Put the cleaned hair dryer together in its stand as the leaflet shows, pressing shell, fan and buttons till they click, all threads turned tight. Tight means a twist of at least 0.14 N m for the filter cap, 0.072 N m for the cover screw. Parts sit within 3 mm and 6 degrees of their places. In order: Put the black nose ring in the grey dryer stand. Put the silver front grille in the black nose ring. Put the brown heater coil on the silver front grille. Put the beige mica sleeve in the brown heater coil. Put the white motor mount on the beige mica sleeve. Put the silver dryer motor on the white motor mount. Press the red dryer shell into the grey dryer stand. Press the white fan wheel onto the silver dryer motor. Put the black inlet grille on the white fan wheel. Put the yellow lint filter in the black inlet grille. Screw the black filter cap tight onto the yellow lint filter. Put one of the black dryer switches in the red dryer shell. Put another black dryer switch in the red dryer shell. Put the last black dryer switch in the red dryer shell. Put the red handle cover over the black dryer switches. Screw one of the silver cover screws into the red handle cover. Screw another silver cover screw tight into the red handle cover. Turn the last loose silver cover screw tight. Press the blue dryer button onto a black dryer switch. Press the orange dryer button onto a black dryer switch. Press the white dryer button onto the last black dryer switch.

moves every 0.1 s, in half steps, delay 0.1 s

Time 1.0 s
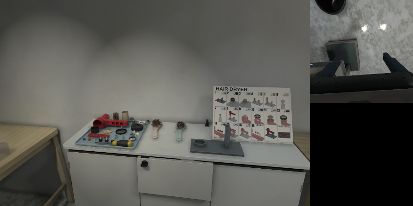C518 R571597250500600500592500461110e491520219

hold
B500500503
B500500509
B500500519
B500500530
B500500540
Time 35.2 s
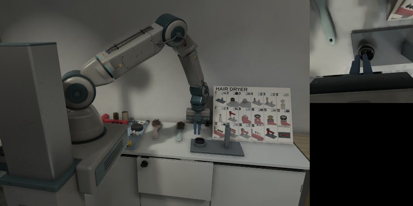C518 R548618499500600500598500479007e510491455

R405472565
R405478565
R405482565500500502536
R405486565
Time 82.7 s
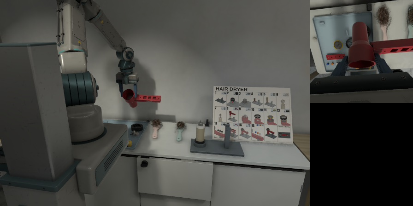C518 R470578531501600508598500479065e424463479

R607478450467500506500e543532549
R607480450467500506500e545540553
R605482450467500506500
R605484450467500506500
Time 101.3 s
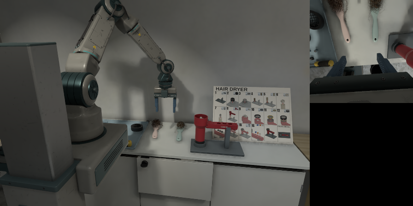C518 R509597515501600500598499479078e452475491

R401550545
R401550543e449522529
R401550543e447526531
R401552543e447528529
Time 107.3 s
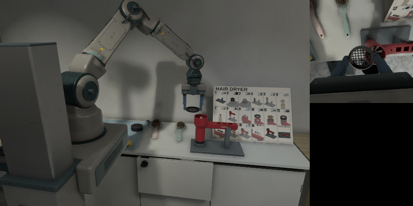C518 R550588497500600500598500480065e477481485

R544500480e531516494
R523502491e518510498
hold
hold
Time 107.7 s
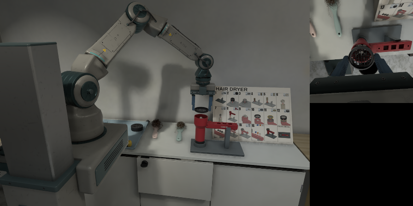C518 R556588494500600500598500480065e481483484

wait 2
R500500500
R500502500
R500512500
R502524498
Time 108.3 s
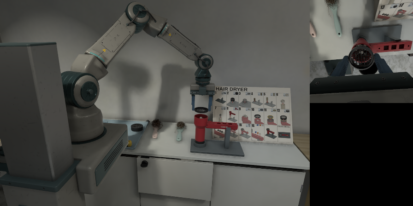C518 R556588494500600500598500480065e481483484

R500528498
R500526498
R500520500
R500516500
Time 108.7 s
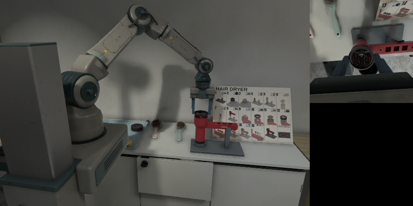C518 R556594494500600500598500479065e483486485

R500508502
R500504500
R500502500
hold
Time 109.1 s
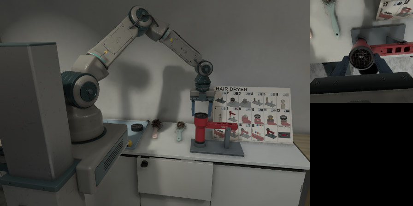C518 R556595494500600500598500479065e484486485

hold
R500502500500500500511
hold
hold
hold
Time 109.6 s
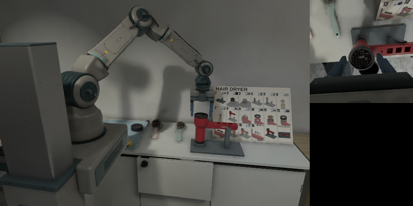C518 R556596494500600500598500479076e484486485

R498490500
R498476500
R485464506
R460462515
R431470529e440464508
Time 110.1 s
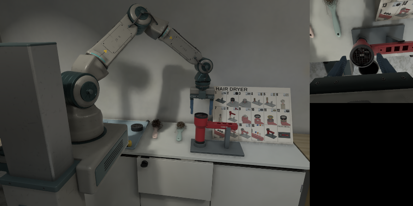C518 R554591495500600500598500480076e480482484

R406488538e427466513
R393506544e425470516
R389516544e429474513
R389522544500500500494e433480513
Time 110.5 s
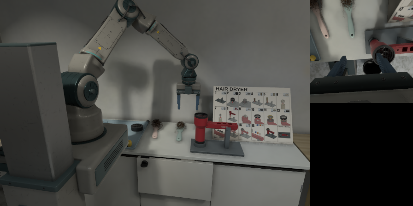C518 R535589503500600500598500479076e465475487

R390528542e437488514
R390530542
R392532542
R393534544
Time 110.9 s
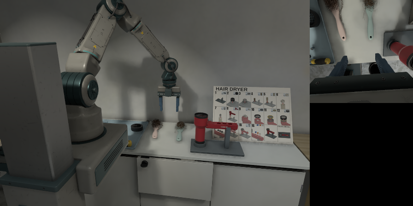C518 R513594511500600500598500479070e452473489

R393534544
R393536544e440510522
R392538542e438516522
R392540542e440518522
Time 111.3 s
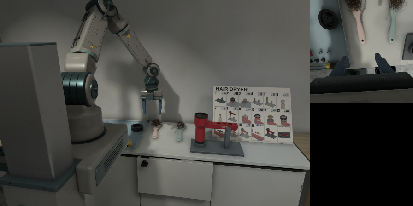C518 R491602520501600500598499479070e440475493

R394540542500500502500e442520522
R396540541
R394544542
R395544544
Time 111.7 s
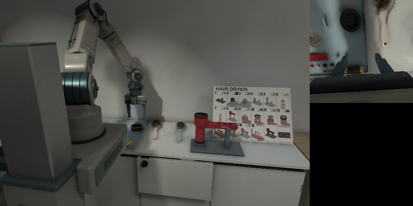C518 R470610529500600500598500479070e428480498

R396546541
R398546541
R398548541
R402548539e431546515
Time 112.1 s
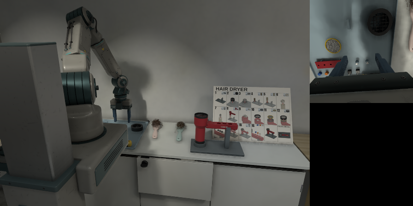C518 R449619537500600500598500479070e416487501

R414546533
R431540527
R450530520
R469520512
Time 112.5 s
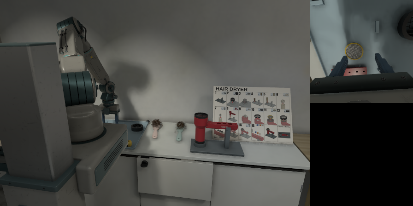C518 R432628543500600500598500479070e406496504

R487510506
hold
hold
R500498500
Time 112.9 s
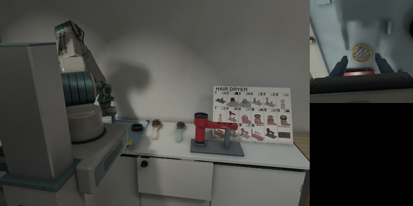C518 R430630545500600500598500480070e405497504

R500500500
R500512500
R502526500
R502528500
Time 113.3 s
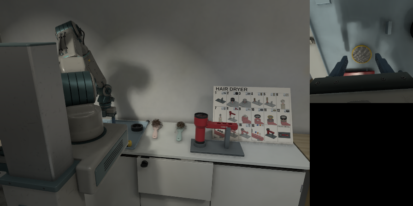C518 R430633545500600500598500480070e405499505

R502522498
R500512498
R500506500
hold
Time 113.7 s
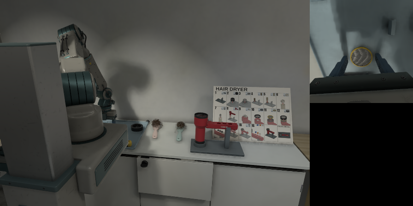C518 R430636545500600500598500480070e406501507

hold
R500500500500500500482
hold
hold
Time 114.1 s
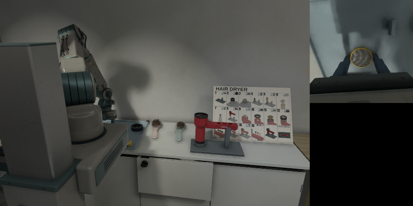C518 R430636545500600500598500480056e406501507

hold
hold
R500500500500500500495
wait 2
R500484500
R506468497
R525454489
R548448480
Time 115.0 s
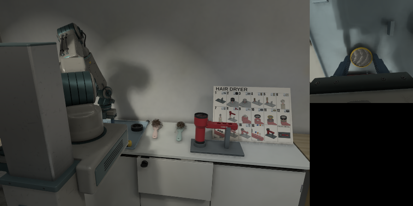C518 R430632544500600500598500480056e407497505

R575444472e540452483
R592446464
R600450459
R604452459
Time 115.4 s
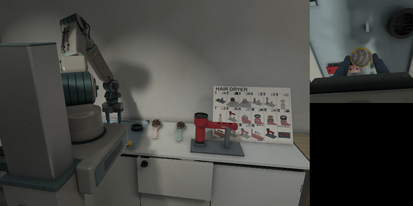C518 R446621538500600500598500479056e418486501

R604454459
R603456457
R606456458e556472481
R606458458
